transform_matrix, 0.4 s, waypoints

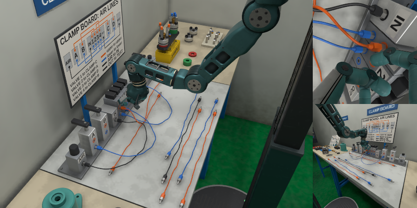R 566 14 101, 48 -4 -87, 87 -5 49, 24, tips 0 27 106, 15 9 136, -14 8 136. Base. Camera 29 923 973, 31 -71 -64, -92 -40 0
matrix: 0.067 0.873 0.483 0.566 0.998 -0.054 -0.041 0.014 -0.010 0.485 -0.874 0.101; gripper: 0.024; thumb: 0.000 0.027 0.106; index: 0.015 0.009 0.136; middle: -0.014 0.008 0.136
base: 0.000 0.000 0.000

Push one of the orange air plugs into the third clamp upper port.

matrix: 0.304 0.796 0.524 0.561 0.953 -0.251 -0.171 -0.080 -0.004 0.551 -0.834 0.119; gripper: 0.030; thumb: 0.000 -0.017 0.134; index: 0.024 0.014 0.136; middle: -0.023 0.013 0.136
